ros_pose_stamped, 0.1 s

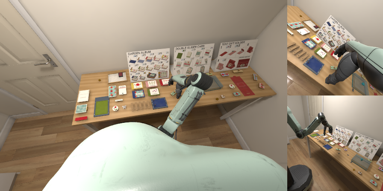R 437 -367 294, 0 -1 -100, 100 -6 0, 97, tips 20 -1 149, 30 115 151, 8 116 150, -13 49 79. Base. Head -19 58. Camera 96 -23 906, 51 -18 -84, -33 -94 0
pose: {position: {x: 0.4368, y: -0.3670, z: 0.2939}, orientation: {x: 0.729, y: 0.685, z: -0.001, w: 0.003}}
gripper: {position: 0.0973}
thumb: {thumb_x: 0.0197, thumb_y: -0.0010, thumb_z: 0.1492}
index: {index_x: 0.0302, index_y: 0.1149, index_z: 0.1506}
middle: {middle_x: 0.0083, middle_y: 0.1158, middle_z: 0.1498}
ring: {ring_x: -0.0133, ring_y: 0.0485, ring_z: 0.0794}
base: {forward: 0.0000, left: 0.0000, turn_left: 0.000}
head: {pan: -0.335, tilt: 1.005}

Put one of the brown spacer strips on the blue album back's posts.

pose: {position: {x: 0.4621, y: -0.3260, z: 0.2844}, orientation: {x: 0.740, y: 0.673, z: 0.004, w: 0.001}}
gripper: {position: 0.0901}
thumb: {thumb_x: 0.0197, thumb_y: 0.0073, thumb_z: 0.1501}
index: {index_x: 0.0302, index_y: 0.1117, index_z: 0.1503}
middle: {middle_x: 0.0083, middle_y: 0.1115, middle_z: 0.1499}
ring: {ring_x: -0.0133, ring_y: 0.0485, ring_z: 0.0775}
